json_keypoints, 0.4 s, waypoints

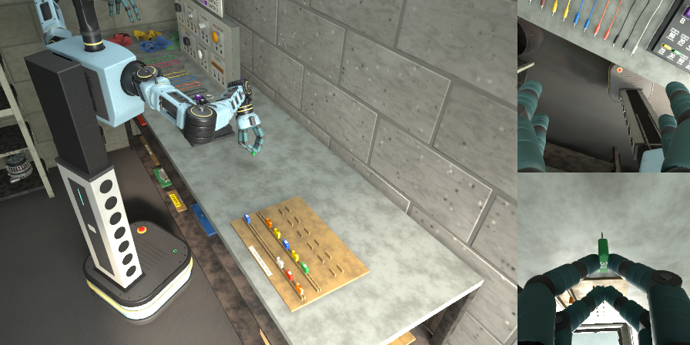R 265 -518 968, -17 -42 -89, 90 -43 3, 1, tips 19 -9 129, 19 9 130, -19 5 131, -19 -4 131. L 402 270 1261, 0 0 -100, 0 -100 0, 112, tips 19 66 131, 19 -66 131, -19 -66 131, -19 66 131. Base. Camera -718 -1222 1828, 64 44 -63, 58 -82 1
{"right": {"points": [285.4, -467.5, 1074.2, 255.0, -513.9, 967.3, 274.2, -523.1, 967.9], "thumb": [18.9, -8.9, 129.2], "index": [18.6, 8.5, 130.5], "middle": [-18.6, 5.1, 130.5], "ring": [-18.6, -3.8, 130.8]}, "left": {"points": [401.8, 269.7, 1381.3, 401.6, 204.1, 1261.2, 401.5, 335.8, 1261.4], "thumb": [18.6, 66.1, 131.0], "index": [18.6, -66.1, 131.0], "middle": [-18.6, -66.1, 131.0], "ring": [-18.6, 66.1, 131.0]}, "base": [0.0, 0.0, 0.000]}

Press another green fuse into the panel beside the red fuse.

{"right": {"points": [356.7, -317.5, 1073.8, 328.1, -364.0, 966.5, 346.2, -372.6, 967.3], "thumb": [18.6, 18.6, 110.8], "index": [18.6, -33.4, 93.5], "middle": [-18.6, -36.8, 91.8], "ring": [-18.6, 38.2, 91.0]}, "left": {"points": [402.0, 270.1, 1381.1, 401.7, 204.4, 1261.1, 401.7, 336.1, 1261.2]}}
